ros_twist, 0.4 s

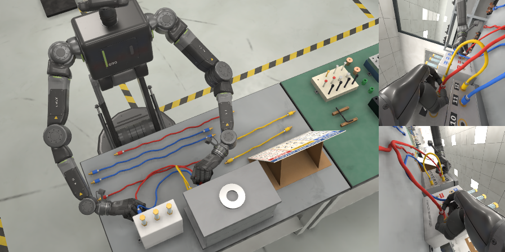R 661 -160 60, 65 46 -60, -5 82 57, 3, tips 18 33 106, 19 59 108, 7 45 63, -10 43 56, -22 42 51. L 659 100 132, 66 -45 -60, 4 82 -57, 4, tips 19 -33 107, 18 -58 108, 6 -45 63, -10 -43 56, -22 -42 51. Base. Camera 1213 -183 1745, -45 19 -87, 41 91 -1

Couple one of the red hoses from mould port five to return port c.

right_twist: {linear: {x: 0.011, y: 0.002, z: 0.001}, angular: {x: 0.00, y: 0.00, z: 0.00}}
right_gripper: {position: 0.000}
right_thumb: {thumb_x: 0.000, thumb_y: 0.000, thumb_z: 0.000}
right_index: {index_x: 0.000, index_y: 0.000, index_z: 0.000}
right_middle: {middle_x: 0.000, middle_y: 0.000, middle_z: 0.000}
right_ring: {ring_x: 0.000, ring_y: 0.000, ring_z: 0.000}
right_little: {little_x: 0.000, little_y: 0.000, little_z: 0.000}
left_twist: {linear: {x: 0.013, y: 0.001, z: 0.000}, angular: {x: 0.00, y: 0.00, z: 0.00}}
left_gripper: {position: 0.000}
left_thumb: {thumb_x: 0.000, thumb_y: 0.000, thumb_z: -0.002}
left_index: {index_x: 0.000, index_y: 0.000, index_z: 0.000}
left_middle: {middle_x: 0.000, middle_y: 0.000, middle_z: 0.000}
left_ring: {ring_x: 0.000, ring_y: 0.000, ring_z: 0.000}
left_little: {little_x: 0.000, little_y: 0.000, little_z: 0.000}
cmd_vel: {linear: {x: -0.001, y: 0.000}, angular: {z: 0.000}}
